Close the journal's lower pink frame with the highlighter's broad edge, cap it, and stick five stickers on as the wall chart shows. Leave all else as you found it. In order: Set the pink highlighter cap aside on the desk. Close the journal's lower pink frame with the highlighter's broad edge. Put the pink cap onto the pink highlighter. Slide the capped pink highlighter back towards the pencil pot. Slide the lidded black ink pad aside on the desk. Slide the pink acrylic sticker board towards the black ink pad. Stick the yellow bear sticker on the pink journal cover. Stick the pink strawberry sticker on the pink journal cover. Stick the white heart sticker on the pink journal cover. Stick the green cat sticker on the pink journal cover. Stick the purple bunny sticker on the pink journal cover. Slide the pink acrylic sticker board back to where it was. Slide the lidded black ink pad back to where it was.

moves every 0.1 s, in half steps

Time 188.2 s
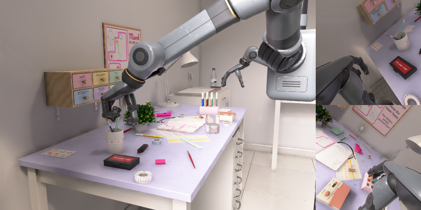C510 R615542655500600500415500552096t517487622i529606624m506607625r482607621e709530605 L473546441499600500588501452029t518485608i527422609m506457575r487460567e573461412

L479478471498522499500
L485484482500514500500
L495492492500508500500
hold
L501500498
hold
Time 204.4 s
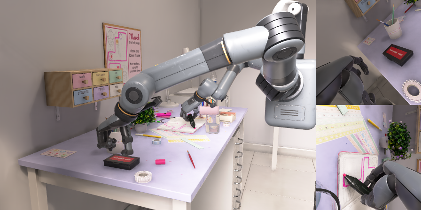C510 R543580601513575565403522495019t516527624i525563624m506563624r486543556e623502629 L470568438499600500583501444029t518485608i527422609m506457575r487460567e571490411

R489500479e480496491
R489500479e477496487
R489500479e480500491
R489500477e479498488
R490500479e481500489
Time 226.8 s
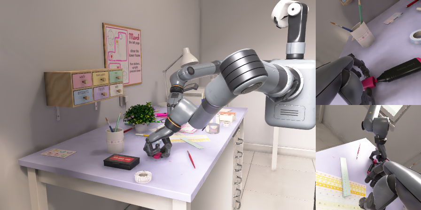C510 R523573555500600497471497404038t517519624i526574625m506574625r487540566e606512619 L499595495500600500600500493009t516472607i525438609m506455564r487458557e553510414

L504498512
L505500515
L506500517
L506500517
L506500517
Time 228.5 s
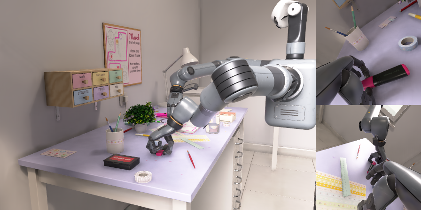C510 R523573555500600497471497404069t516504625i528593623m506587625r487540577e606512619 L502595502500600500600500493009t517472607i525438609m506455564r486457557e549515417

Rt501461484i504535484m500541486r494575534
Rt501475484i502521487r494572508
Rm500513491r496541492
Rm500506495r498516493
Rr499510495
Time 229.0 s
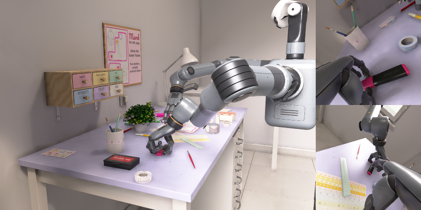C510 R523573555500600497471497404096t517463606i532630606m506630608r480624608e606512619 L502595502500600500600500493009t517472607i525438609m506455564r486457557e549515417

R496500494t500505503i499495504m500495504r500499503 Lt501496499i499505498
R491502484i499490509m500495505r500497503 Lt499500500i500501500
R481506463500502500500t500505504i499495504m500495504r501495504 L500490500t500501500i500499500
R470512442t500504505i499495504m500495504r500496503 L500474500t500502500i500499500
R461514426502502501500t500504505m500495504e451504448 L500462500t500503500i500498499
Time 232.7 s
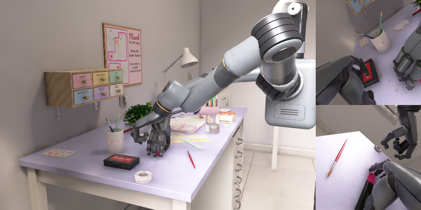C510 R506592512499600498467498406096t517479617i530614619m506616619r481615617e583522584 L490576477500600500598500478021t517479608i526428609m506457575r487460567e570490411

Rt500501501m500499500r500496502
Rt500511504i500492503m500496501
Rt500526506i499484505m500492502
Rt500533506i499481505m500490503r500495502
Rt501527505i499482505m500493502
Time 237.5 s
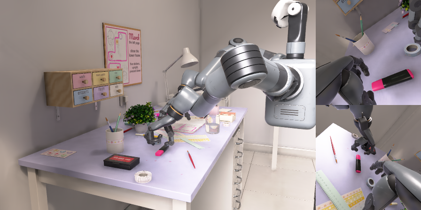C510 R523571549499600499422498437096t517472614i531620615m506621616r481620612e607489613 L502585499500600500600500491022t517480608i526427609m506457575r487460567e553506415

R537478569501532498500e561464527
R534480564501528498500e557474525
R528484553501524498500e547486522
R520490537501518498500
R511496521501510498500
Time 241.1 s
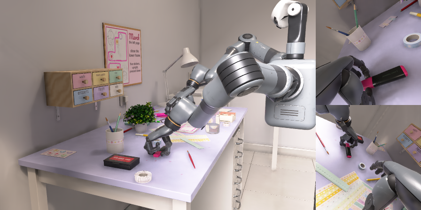C510 R531567564500600500410500457096t517472614i531620615m506621616r481620612e622483621 L499594498500600501599500488009t517472607i525437609m506456566r487459558e552511415

Lm500499498r500499499
hold
L497498501
L490498503
L480496508
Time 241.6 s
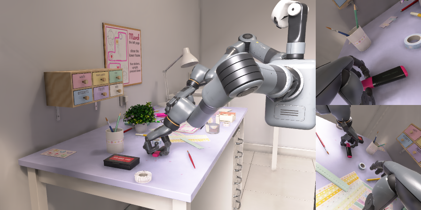C510 R531566564500600500410500457096t517472614i531620615m506621616r481620612e622483621 L498594499500600500599500488009t517472607i525437609m506455564r487458557e551512415

L469496514
L460498517500498500500
L454498520
L456500520500496500500e475516521
L462502516
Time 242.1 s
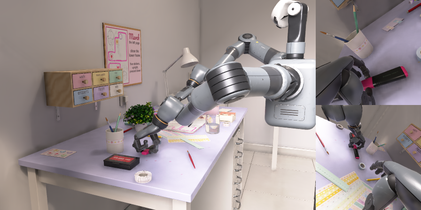C510 R531566564500600500410500457096t517472614i531620615m506621616r481620612e622483621 L487594504501600501600499490009t517472607i525437609m506455564r487458557e546517420

L471504510
L483506506499498502500
hold
hold
hold
L500500500t501495498i499506497
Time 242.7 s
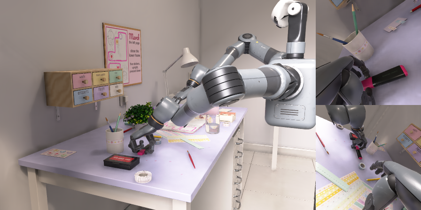C510 R531567564500600500410500457096t517472614i531620615m506621616r481620612e622483621 L484594505500600500600500491009t517472607i525437609m506455564r487458557e543519422

Lt501498499i500502499
Lt500501500i500499500
Lt500502500i500499500
Lt500503500i500499500
Lt500503500i500498500
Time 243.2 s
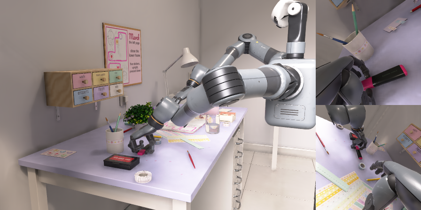C510 R531567564500600500410500457096t517472614i531620615m506621616r481620612e622483621 L483594505500600500600500491013t516474608i526435609m506455564r487458557e543519422

Lt500506502i501493500m500500502r500501502
Lt501505500i501493500m500501505r500501505
Lt501502500m500501507r500501505
Lm500500507r500501506
Lm500500505r500501505
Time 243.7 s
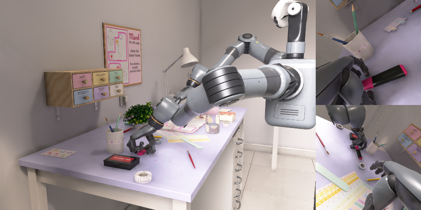C510 R531567564500600500410500457096t517472614i531620615m506621616r481620612e622483621 L483594505500600500600500491021t517479608i526428609m506457571r487459563e543519422

L503492499m500500503
L503484497m500500502r500500502
L505472491500504500500
L511462483501512498500
L512456466500520500500
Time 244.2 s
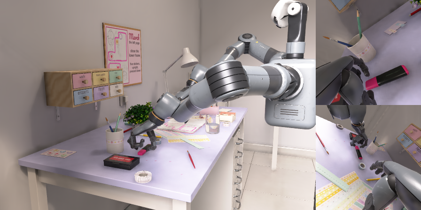C510 R531567564500600500410500457096t517472614i531620615m506621616r481620612e622483621 L485589503500600500599500487021t517479608i526428609m506456575r487460566e546514420

L516456457500526500500
L515458452500528500500
L513462454500528500500
L511472466501522498500
L506482477501514498500
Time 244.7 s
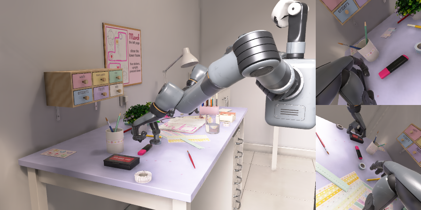C510 R531566563500600500410500457096t517472614i531620615m506621616r481620612e622483621 L489578491500600500593500464021t517479608i526428609m506456575r487460567e560498412

L502492490500508500500
hold
hold
hold
Lt513495503i501493503m500500506r500500501
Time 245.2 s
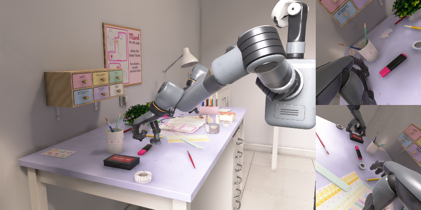C510 R531567564500600500410500457096t517472614i531620615m506621616r481620612e622483621 L489577490500600500592500461021t518479608i526428609m506456575r487460567e562497412

Lt536475501i503470507m500489531r500501515
Lt547454489i505444497m500447549r499474547
Lt535440473i505448489m500404526r494424545
Lt504441465i504465482m500406492r492404515
Lt490461475i502486489m500445476r493428486
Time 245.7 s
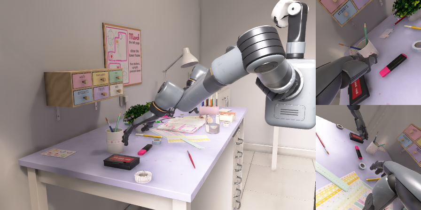C510 R531567564500600500410500457096t517472614i531620615m506621616r481620612e622483621 L489577490500600500592500461031t569407580i533363602m506357611r480376614e562497412

Lt492486491m500489492
Lt495499502i500502503m500509507r499491492
Lt495508510i499509508m500554521r502522513
Lt488514515i498521516m500595495r507576512
Lt479518514i497524516m500590454r508598474
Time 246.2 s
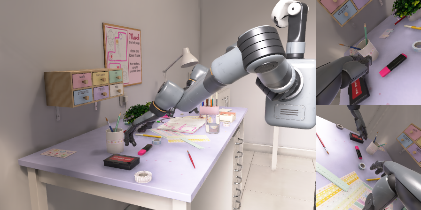C510 R531567564500600500410500457096t517472614i531620615m506621616r481620612e622483621 L489577490500600500592500461000t554410588i531376612m506434617r484417619e562497412

Lt479515509m500548441r505569441
Lt486506501m500511463
Lt494504502i500504502
Lt498502501m500500496r500500494
Rt500499500 Lt499502500r500500498
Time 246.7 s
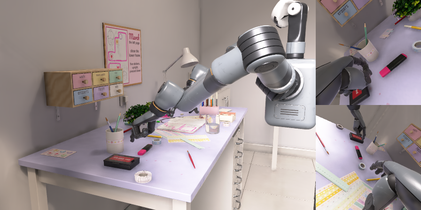C510 R531567564500600500410500457096t517472614i531620615m506621616r481620612e622483621 L489577490500600500592500461000t535422594i530389620m506460565r487463560e562497412

Rt515509505i500504498m500502500r500501500 Lt500501500
Rt548539504i501510493m500507499r500505499
Rt562575488i502513491m500522493r499513494
Rt541598465i502516487m500527487r498516491
Rt498591457i501509492m500519489r498514489
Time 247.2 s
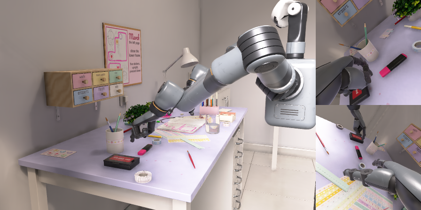C510 R531567564500600500410500457065t587561595i533637602m506647606r479636605e622483621 L489577490500600500592500461000t536423594i530390620m506460565r487463559e562497412

Rt477557471i501508492r499508493
Rt479525488m500502498r499506495
Rt489506500i500499501m500494506r500502498
Rt492495509i499489511m500455523r503474517
Rt488487515i497476519m500406506r507421516
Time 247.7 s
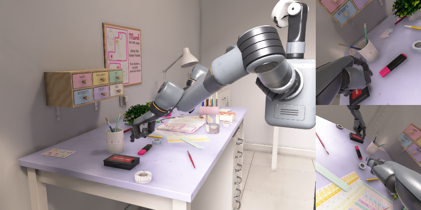C510 R531567564500600500410500457014t559597582i532635605m506620622r480625612e622483621 L489577490500600500592500461000t536423594i530390620m506460565r487463559e562497412

Rt480481515i497474518m500403458r509400476
Rt480485510i498481511m500442440r505430442
Rt486492502
Rt493494502i500496502
Rt497497500m500500496r500501494
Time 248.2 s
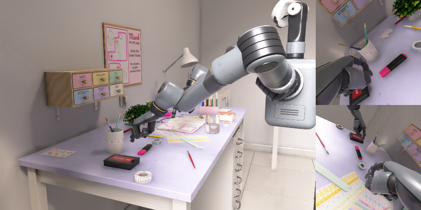C510 R531567564500600500410500457000t536579594i530611620m506540566r487537561e622483621 L489577490500600500592500461000t536423594i530390620m506460565r487463559e562497412

Rt498498500 L501500498
Rt499499501 L497502490500502500500
L490504481500506500500
L481508465500510500500
L475512452500516500500
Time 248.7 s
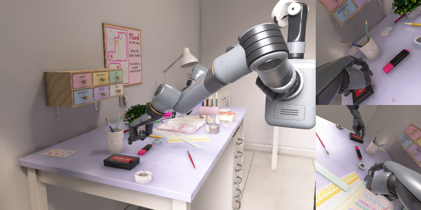C510 R531567564500600500410500457000t535577595i530610621m506540565r487538559e622483621 L486579484500600500590500456000t536423594i530390620m506460565r487463559e564496412

L469514446500518500500
L466516441498518499500
L471518447498516499500
L475518457500514500500
L485520471500510500500
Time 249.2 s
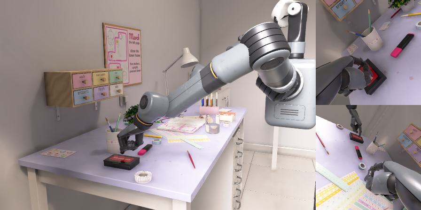C510 R531567563500600500410500457000t535577595i530610621m506540565r487538559e622483621 L478584471501600500582500442000t536423594i530390620m506460565r487463559e564495411

L493520485
L496518494
L498512499
L500506500500502500500
hold
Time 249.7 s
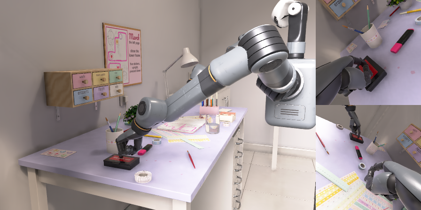C510 R531566564500600500410500457000t535577595i530610621m506540565r487538559e622482621 L478587469500600501581500441000t536423594i530389620m506460565r487463559e563497412

L502502501498500499500i500501501
L502502501
hold
Li500502501
L500506500i500501500
L501508498
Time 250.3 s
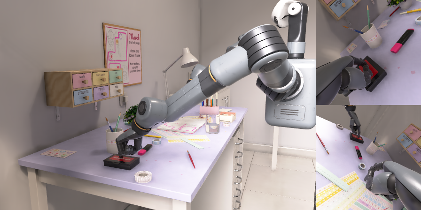C510 R531566564500600500410500457000t535577595i530610621m506540565r487538559e622483621 L478587470500600500581501441000t536423594i530390621m506460565r487463559e563497412

L500508496i500501500
L497506490
L494506483
L490506475i500503501
L488504470i500504502
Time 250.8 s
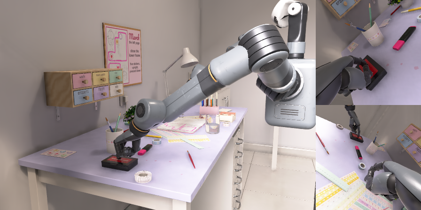C510 R531566564500600500410500457000t535577595i530610621m506540565r487538559e622483621 L476587466499600501580501441000t536423594i530388620m506460565r487463559e563496411

L486504467
L486506469i500505502
L486506467
L488506468
L491506471
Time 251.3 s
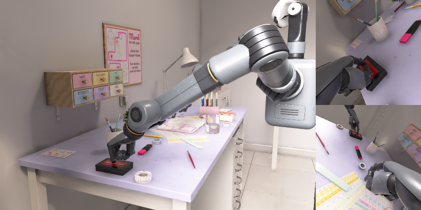C510 R531566564500600500410500457000t535577595i530610621m506540565r487538559e622483621 L472587458499600501580501441000t536423594i530390620m506460565r487463559e563496411

L493506478
L495504485i500504502
L496494492
L500480496
L501462498
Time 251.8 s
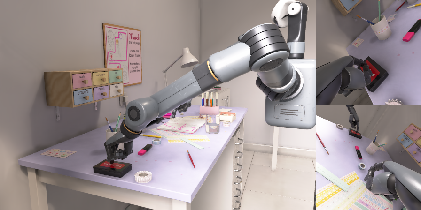C510 R531567563500600500410500457000t535577595i530610621m506540565r487538559e622483621 L471584455500600500581500441000t536423594i529393622m506460565r487463559e564496411

L502450501i500499499
L502454501i500497498
L499466502
L498484499
hold
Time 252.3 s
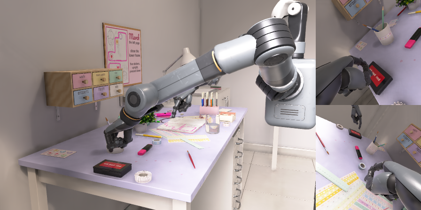C510 R531567563500600500410500457000t535577595i530610621m506540565r487538559e622482621 L472575455500600500581500441000t536423594i529390620m506460565r487463559e567493411

hold
hold
B503500505
B511500518
L498500499 B521501537
R494504498 L496504499 B528501553
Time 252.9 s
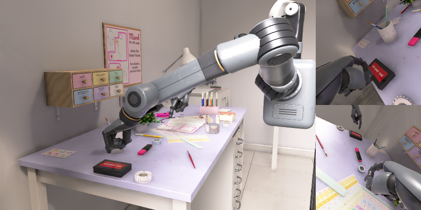C510 R525566560499600500412499452000t535577595i530610621m506540565r487538559e612483622 L471574449500600500584500445000t536423594i530390620m506460565r487463559e568493409

L497504497 B532502558
B531502553
B524501542
B514500523
R506496502 L503496503
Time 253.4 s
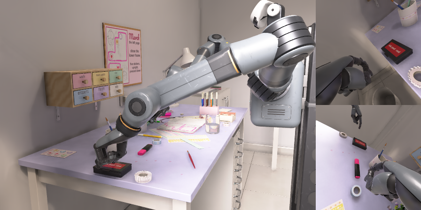C510 R504567543500600500422500438000t535577595i530610621m506540565r487538559e580483620 L471576425501600500592499461000t536423594i530390620m506460565r487463559e574493404

R505496504
L501498503
hold
hold
hold
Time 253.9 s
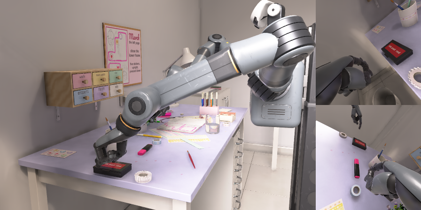C510 R504567544500600500422500438000t535577595i530610621m506540565r487538559e580483620 L470575426501600500592499460000t536423594i530390620m506460565r487463559e573493404

hold
L491500512500502500500
L480502527500506500500
L464506546499510502500
L451508563501514503500
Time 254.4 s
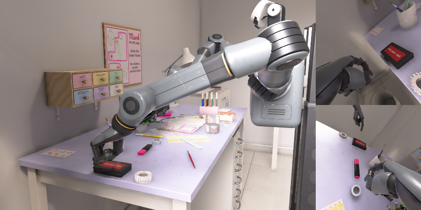C510 R504566544500600500422500438000t535577595i530610621m506540565r487538559e580483620 L466576431500600500590500456000t536423594i530390620m506460565r487463559e569496404

L441506574501516503500
L438506577501518503500
L437508579501518503500
L438508582501518503500
L438508582501518503500
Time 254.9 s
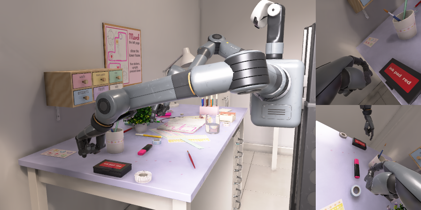C510 R504567544500600500422500438000t535577595i530610621m506540565r487538559e580483620 L449578452499600502582502442000t536423594i530390620m506460565r487463559e551511408

L437508579501518503500
L436508581501518503500e429540561
L438508582501518503500
L438506582500518504500
L437508579500516504500
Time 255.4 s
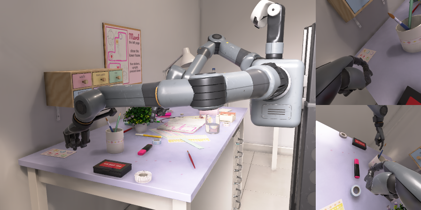C510 R504567544500600500422500438000t535577595i530610621m506540565r487538559e580482620 L431580474498600503570504429000t536423594i530390620m506460565r487463559e531523426

L439510573501516503500
L446510565499514502500
L464510546499510502500
L477506528499506502500
L490504509
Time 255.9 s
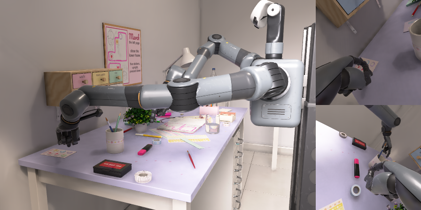C510 R504567545500600500422500438000t535577595i530610621m506540565r487538559e580482620 L419583489498600504561504421000t536423594i530390620m506460565r487463559e520528452

hold
L499500497
hold
hold
hold
L500500500
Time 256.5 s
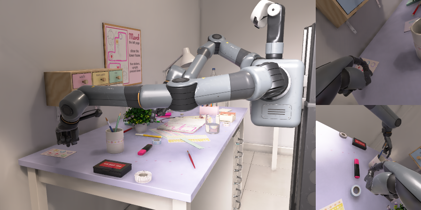C510 R504567544500600500422500438000t535577595i530610621m506540565r487538559e580482620 L419583490497600504561505421000t536423594i530390620m506460565r487463559e519528452

L499506504
L496518511
L494532517
L493540519498500499500
L493536512
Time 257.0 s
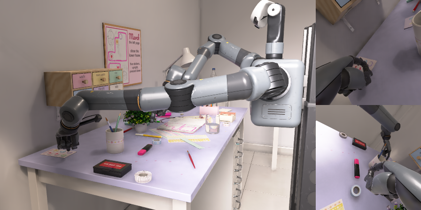C510 R504567544500600500422500438000t535577595i530610621m506540565r487538559e580482620 L417589492498600504561504421000t536423594i530390620m506460565r487463559e518530461

L498526506e496500563
L503514499499502502500e498506510
R500500500 L510512495498506499500i500501501e506516453
L524512492498512499500e510518414
L543512488496518499500e516514406
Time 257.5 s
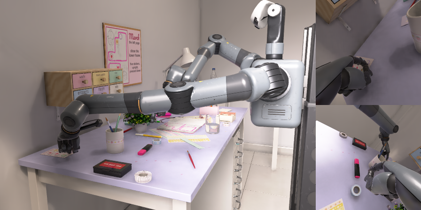C510 R504567544500600500422500438000t535577595i530610621m506540565r487538559e580483620 L419592493496600504558506419000t536423594i530385619m506460565r487463559e519532458

L556510487497520497500e521508414
L559510483497522497500i499508503
L558510481497520497500i499509504
R498500499 L555510478497518497500i499510504
L547510481497514497500
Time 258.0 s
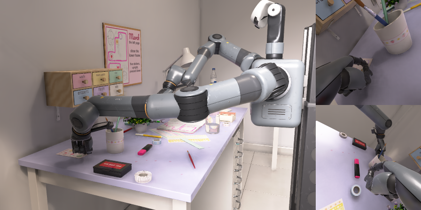C510 R505566544500600500422500438000t535577595i530610621m506540565r487538559e580482620 L433592489496600505543506410000t536423594i530385619m506460565r487463559e526533438

L535510487497510497500
L522510491i499510504
Li499510504
hold
hold
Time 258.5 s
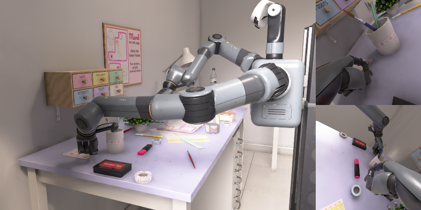C510 R505566544500600500422500438000t535577595i530610621m506540565r487538559e580482620 L437592487497600506539506408000t536423594i530388620m506460565r487463559e528533433

L503512497i499509503
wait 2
Li499509502
Li499510502
L508512495494502498500i499511503
L514512490i499511503
L524510486i499509502
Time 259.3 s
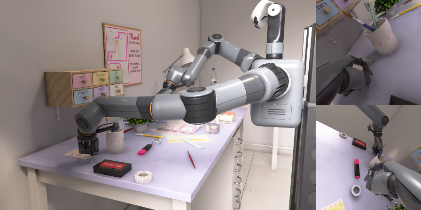C510 R505566544500600500422500438000t535577595i530610621m506540565r487538559e580482620 L439592487497600505539506408000t536423594i529392621m506460565r487463559e529533432

L537510481
L545512476i499508502
L548512475497502497500
L549512476497504497500i499506502
L549512477
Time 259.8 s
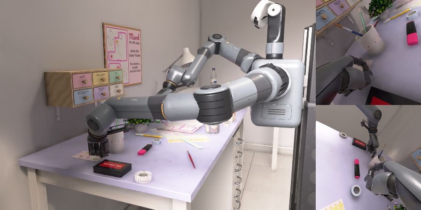C510 R505566544500600500422500438000t535577595i530610621m506540565r487538559e580482620 L450592481497600506538506408000t536423594i529394621m506460565r487463559e536530421

L551510476
L556510474495504496500i499506502
L562510471i499505502e540466461
L567510469e542460462
L572510467497504497500i500504502e545456465
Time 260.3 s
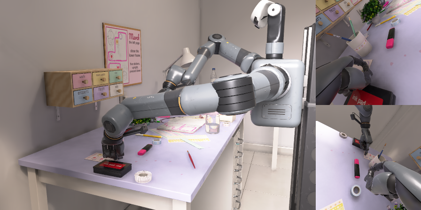C510 R505567544500600500422500438000t535577595i530610621m506540565r487538559e580482620 L465592474497600505537506407000t536423594i529393621m506460565r487463559e547523411

L574510466i500503502e546458468
L575510464i500502501e548452473
L575510464497504497500
R499500502 L574510466i500503501
L574508466
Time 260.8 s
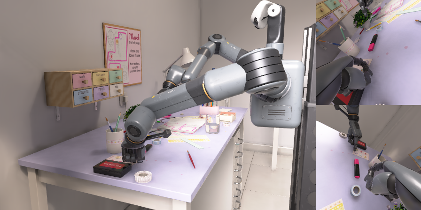C510 R505566545500600500422500438000t535577595i530610621m506540565r487538559e581483620 L483592466496600505535506406000t536423594i530389621m506460565r487463559e560509404

L576508466497504497500
L574508466
R499500497 L574508467498504495500
L574508467496504494500
L570508470495504496500
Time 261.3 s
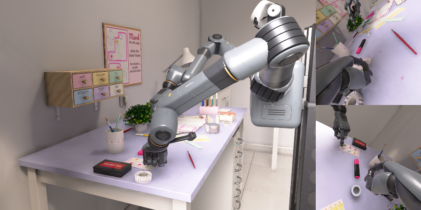C510 R504566544500600500422500438000t535577595i530610621m506540565r487538559e580483620 L501593458497600505532505406000t536423594i530388620m506460565r487463559e570493405

L570508472497506497500
L569508474
R500500500 L565508475497504497500i499506502e535476502
L554508481497504497500e530486498
L539508487i499507502e522492499
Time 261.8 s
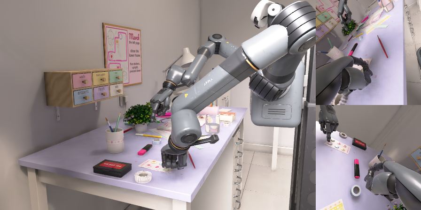C510 R505566544500600500422500438000t535577595i530610621m506540565r487538559e580482620 L515593452497600505529506405000t536423594i530388620m506460565r487463559e580485406

L524508492i499507502
Li499508503
hold
Li499508503
hold
L511508500
L516508504i499508503
